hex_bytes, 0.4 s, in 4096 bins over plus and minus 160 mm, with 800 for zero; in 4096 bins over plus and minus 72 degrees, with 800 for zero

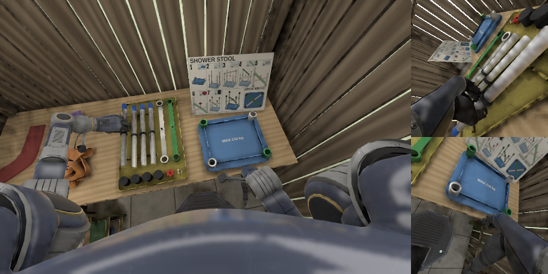R 154 639 91, 3 92 -40, 16 39 91, 96, tips 15 -12 123, 21 106 124, 4 106 125, -13 107 122, -28 104 102. L -414 697 378, 3 95 32, -97 11 -22, 20, tips 15 -30 124, 22 -65 125, 4 -64 125, -13 -60 121, -28 -61 109. Base. Head -6 64. Camera 1566, 0 90 44, 100 0 0

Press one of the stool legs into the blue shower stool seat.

8008008008008008000008008008008008008008008008008008008008008008007A84C75237EE979732F1D800800800800800800800800800800800800800800800800800800800800
